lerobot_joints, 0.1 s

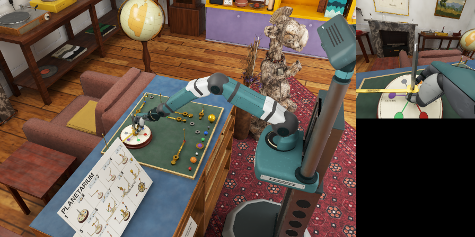R joints 2 58 76 -4 50, 819 15 78, 37 45 -81, 78 -63 0, 13, tips 16 27 124, 15 65 126, 7 45 63. Torso joints 667. Base. Camera 122 1086 1241, 28 -70 -66, -94 -34 -4
{"j1.pos": 1.6, "j2.pos": 58.4, "j3.pos": 76.2, "j4.pos": -4.3, "j5.pos": 49.6, "grip.pos": 13, "thumb_x.pos": 15.7, "thumb_y.pos": 27.1, "thumb_z.pos": 124.0, "index_x.pos": 14.9, "index_y.pos": 64.7, "index_z.pos": 125.7, "middle_x.pos": 6.8, "middle_y.pos": 44.6, "middle_z.pos": 63.1, "t1.pos": 667.0, "forward.pos": 0.0, "left.pos": 0.0, "turn_left.pos": 0.0}

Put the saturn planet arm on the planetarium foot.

{"j1.pos": 1.6, "j2.pos": 59.7, "j3.pos": 76.1, "j4.pos": -5.4, "j5.pos": 49.6, "grip.pos": 0, "thumb_x.pos": 17.8, "thumb_y.pos": 46.1, "thumb_z.pos": 119.0, "index_x.pos": 18.3, "index_y.pos": 44.6, "index_z.pos": 118.3, "middle_x.pos": 6.8, "middle_y.pos": 44.7, "middle_z.pos": 63.1, "t1.pos": 667.1, "forward.pos": 0.3, "left.pos": 0.0, "turn_left.pos": 0.0}
